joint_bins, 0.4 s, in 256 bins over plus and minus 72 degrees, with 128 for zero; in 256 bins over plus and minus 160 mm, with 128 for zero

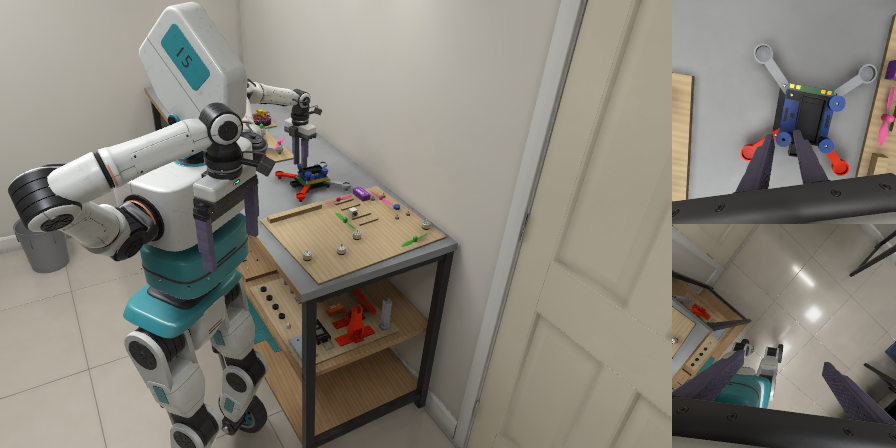R joints 155 42 -113 106 -39 102 -121, 318 -194 403, 0 0 -100, 0 -100 0, 128. L joints 71 137 -103 70 -67 72 2, -81 745 88, 0 0 -100, 96 -26 0, 32. Torso joints 395. Base. Camera 881 -875 1020, -37 75 -54, 89 46 3

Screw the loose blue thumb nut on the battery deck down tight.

128 128 128 128 128 128 128 255 120 127 124 128 138 122 209 64 129 128 128 128
